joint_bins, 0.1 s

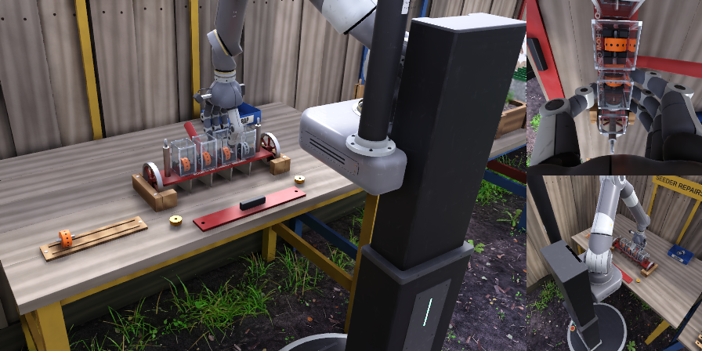R joints -43 45 -32 111 29 41 -29, 543 145 139, 0 -1 -100, 100 7 0, 48, tips 0 -36 176, 30 34 178, 0 35 178, -30 34 178. Torso joints 899. Base. Camera -634 756 719, 74 -48 -47, -52 -85 4

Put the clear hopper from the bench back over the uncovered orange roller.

128 128 128 128 128 128 128 88 128 127 128 128 129 128 128 129 128 128 129 128 128 128 128 128
